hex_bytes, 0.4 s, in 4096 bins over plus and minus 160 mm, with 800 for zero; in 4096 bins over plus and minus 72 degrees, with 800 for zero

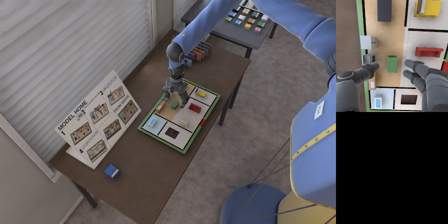R 48 1212 915, 0 100 0, 85 -1 -53, 63, tips 0 -44 176, 15 42 178, -15 41 178. Base. Camera 1285, 1 82 57, 100 -1 0

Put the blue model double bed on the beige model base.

4217856B07FB7FD686967800800800800800800800800800800800800
